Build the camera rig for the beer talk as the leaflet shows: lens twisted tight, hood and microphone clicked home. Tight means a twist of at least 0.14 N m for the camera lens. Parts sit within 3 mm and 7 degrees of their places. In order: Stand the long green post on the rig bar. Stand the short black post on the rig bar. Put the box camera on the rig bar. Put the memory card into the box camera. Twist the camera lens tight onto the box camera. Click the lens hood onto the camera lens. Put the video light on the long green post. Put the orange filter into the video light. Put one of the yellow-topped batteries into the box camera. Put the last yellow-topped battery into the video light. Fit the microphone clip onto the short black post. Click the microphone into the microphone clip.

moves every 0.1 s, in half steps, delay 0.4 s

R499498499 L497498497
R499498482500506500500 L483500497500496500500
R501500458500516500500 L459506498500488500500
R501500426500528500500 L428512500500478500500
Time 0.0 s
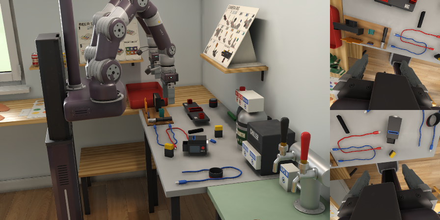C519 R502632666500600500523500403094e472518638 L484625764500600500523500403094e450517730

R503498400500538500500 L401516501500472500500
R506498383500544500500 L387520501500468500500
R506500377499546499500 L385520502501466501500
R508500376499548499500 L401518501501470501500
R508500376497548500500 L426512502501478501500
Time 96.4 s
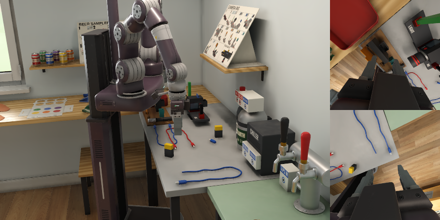C519 R509642595500600500493500400071e483528626 L490648818500600500586500449048e485531784

L484532498501440501500
L490536498503460500500
L493538498503480500500
L497524500500492500500
hold
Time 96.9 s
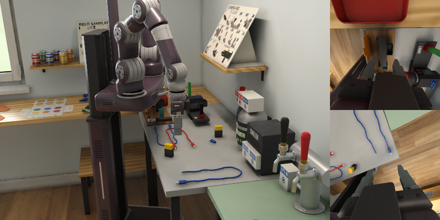C519 R509642595500600500493500400071e483528626 L484658817500600500599500511048e483536790

hold
hold
hold
hold
hold
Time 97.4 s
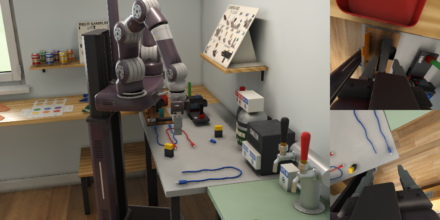C519 R509642595500600500493500400071e483528626 L484662817500600500599500517048e483540793

L499520499
L497542497
L499550499
L500544500500502500493
L500528500
L499512499501500501494
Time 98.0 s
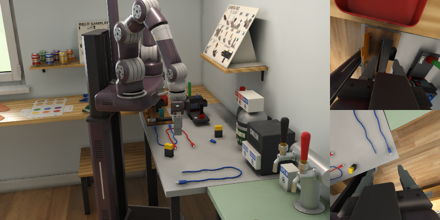C519 R509642595500600500493500400071e483528626 L483667817500600500599500517048e483543796

hold
hold
hold
L500498500500500500493
hold
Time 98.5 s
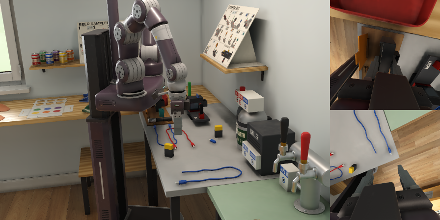C519 R509642595500600500493500400071e483528626 L483674817499600500599501516035e483549799

L500498500500500500493
hold
hold
hold
L501478499501500499493
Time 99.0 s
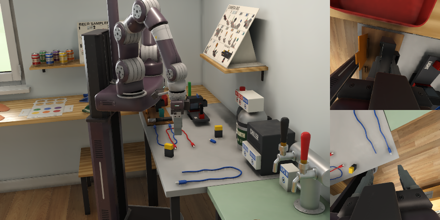C519 R509642595500600500493500400071e483528626 L483674817499600500599501516025e483549799

L507454499
L530436505500500500500
L555424508
L578420511
L592420514
L597420514
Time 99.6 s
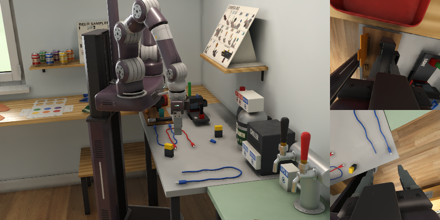C519 R509642595500600500493500400071e483528626 L486665818500600501599500516025e484542795

L597420514
L596418516
L596420516500500497500
L595422514
L587430513
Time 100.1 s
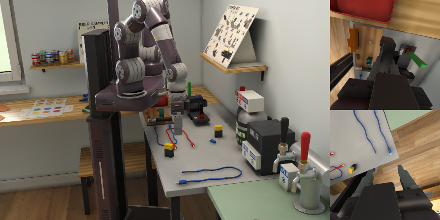C519 R509642595500600500493500400071e483528626 L509644821499600501599501516025e495531783

L565460510
L539490506
L517502503
L504500501
hold
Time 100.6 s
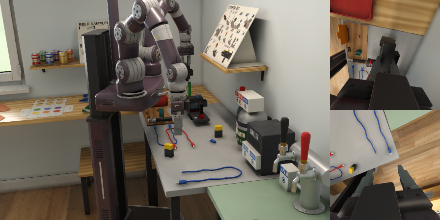C519 R509642595500600500493500400071e483528626 L533627825500600501599500516025e502527779

L499498499
hold
hold
hold
hold
hold
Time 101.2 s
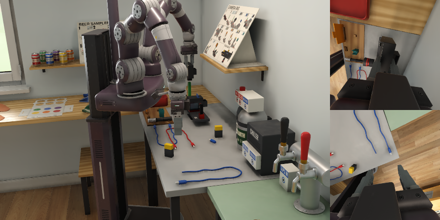C519 R509642595500600500493500400071e483528626 L534628826500600501599500516025e504528779

L496496499
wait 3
L499506501
L499512501
L499512501501500501500
L499506499
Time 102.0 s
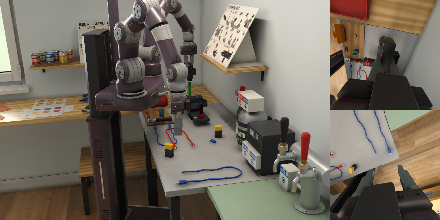C519 R509642595500600500493500400071e483528626 L534627826500600501599500516025e504528779

L499504499
L499506499
L497512500
L497516500
L499518499
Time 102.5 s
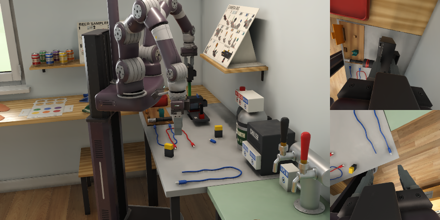C519 R509642595500600500493500400071e483528626 L534630826499600501599501516025e505529781

L499518499
L499510499
hold
hold
hold
